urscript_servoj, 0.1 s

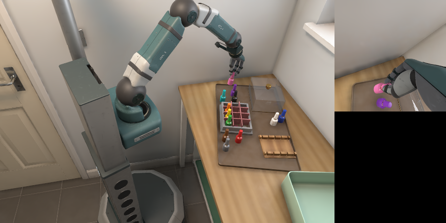R joints -4 40 91 24 0, 668 58 120, -20 -2 -98, 98 7 -20, 6, tips 16 37 124, 21 56 125, 4 58 126. Torso joints 668. Base. Camera -179 -677 908, 36 61 -71, 85 -52 -2
servoj([-0.0704, 0.6934, 1.5842, 0.4178, -0.0037])
rq_move(240)
set_thumb([0.016, 0.037, 0.124])
set_index([0.021, 0.056, 0.125])
set_middle([0.004, 0.058, 0.126])
set_torso([0.668])
set_base([0.000, 0.000, 0.0000])

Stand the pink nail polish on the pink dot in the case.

servoj([-0.0311, 0.5716, 1.6666, 0.4453, -0.0080])
rq_move(255)
set_thumb([0.016, 0.048, 0.120])
set_index([0.020, 0.050, 0.123])
set_middle([0.005, 0.051, 0.123])
set_base([0.000, 0.000, -0.0002])
